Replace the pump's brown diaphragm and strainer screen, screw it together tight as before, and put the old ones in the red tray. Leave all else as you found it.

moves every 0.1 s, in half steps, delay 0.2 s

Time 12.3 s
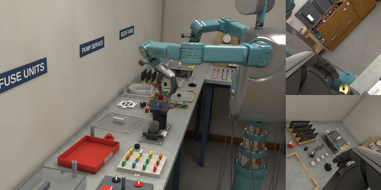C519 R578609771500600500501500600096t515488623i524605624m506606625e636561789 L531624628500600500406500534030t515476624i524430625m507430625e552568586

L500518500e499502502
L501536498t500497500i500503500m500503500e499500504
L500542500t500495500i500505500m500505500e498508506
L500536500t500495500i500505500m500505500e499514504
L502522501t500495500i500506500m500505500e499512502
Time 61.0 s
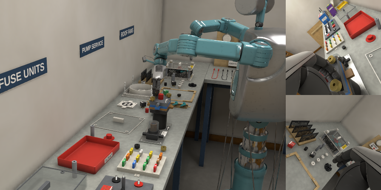C519 R578610771500600500501500600096t515488623i524605624m506606625e636561789 L521633652500600500503500600029t515476624i524432625m507433624e551566616

L501498498502614501500m500499501
L502498501500616500500m501503500
L502498501500616500500m501504500e506470413
L503496499500616500500
L503498499501614498500m500502500e518486398
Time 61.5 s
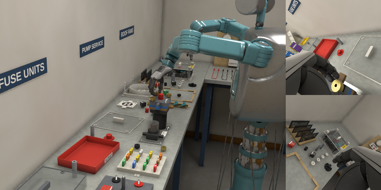C519 R578609771500600500501500600096t515488623i524605624m506606625e636561789 L521632652500600500575500566032t515476624i524431625m506427625e551559601

L501500498501614498500e524492398
L501500498501614498500
Re498500499 L501498498502606501500e527496427
L499500497502586501500e521486458
L498500499503572499500
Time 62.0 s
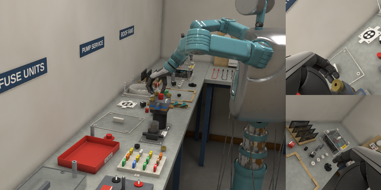C519 R578609771500600500501500600096t515488623i524605624m506606625e636561789 L522632651501600499594499467030t515476624i524431625m507431625e556555576

L498500499501566498500
L496500499500562500500
L496498501501558503500e498530487
L497500501500556500500e496562480
L501502498500558500500e495574484
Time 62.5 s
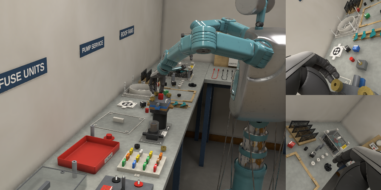C519 R578609771500600500501500600096t515488623i524605624m506606625e636561789 L522632651501600500552499415030t515476624i524431625m507431625e559552571

L500500500500570500500e492582499
L501500498500586500500
L501502498500598500500
L499500502502608501500
L499502502500614500500
